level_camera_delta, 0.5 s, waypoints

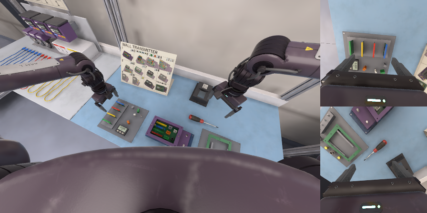R 288 459 262, 0 100 0, -50 0 87, 110. L -306 564 349, 0 100 0, 41 0 91, 110. Base. Head 0 60. Camera 693, 0 87 49, 100 0 0

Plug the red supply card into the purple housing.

R499500501 L500543501500500500460 B500500500
